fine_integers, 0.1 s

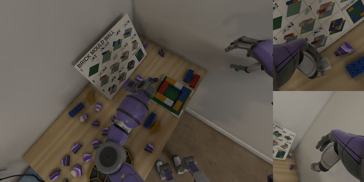R 540 -139 398, 57 10 -82, 80 15 58, 46, tips 15 16 124, 24 77 125, 7 78 125, -10 40 66. L 650 206 61, 0 0 -100, -81 -58 0, 25, tips 14 -24 124, 24 -64 126, 6 -65 125, -10 -40 60. Base. Camera 372 238 769, 35 -7 -94, -26 -97 -2
53970,-13880,39803,17080,20522,6525,4627,1510,1617,12429,2352,7728,12549,664,7759,12502,-977,4030,6556,65043,20619,6081,-27952,14335,-62,2536,1426,-2417,12449,2448,-6386,12602,648,-6520,12490,-980,-4044,6026,0,0,0

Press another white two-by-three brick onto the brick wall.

53946,-13887,39802,17083,20519,6521,4618,1524,1625,12431,2352,7661,12546,666,7768,12502,-983,4045,6565,62018,16426,9008,-25792,17971,69,1070,1947,-6131,10945,2097,-4370,11875,547,-4866,11784,-981,-4046,5824,9,5,1
